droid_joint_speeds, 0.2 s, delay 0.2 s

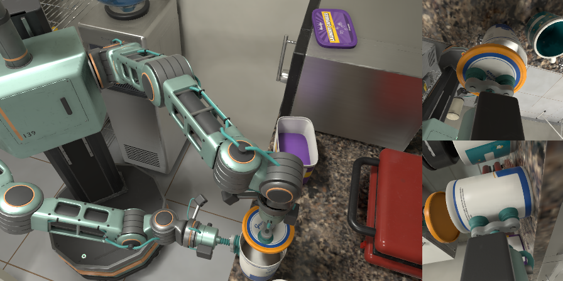R joints 82 -19 68 48 -16 20 8, 666 306 63, 65 76 0, 0 0 -100, 0. L joints 122 8 4 38 47 -82 -5, 690 350 174, 0 0 -100, 72 -69 0, 0. Torso joints 608. Camera 924 106 863, -56 27 -78, 44 90 0

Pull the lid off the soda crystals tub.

[0.01, 0.01, 0.01, 0.01, 0.01, 0.00, 0.00, 1.00, 0.39, 0.27, 0.08, 0.69, -0.13, 0.38, -0.62, 1.00, 0.000]
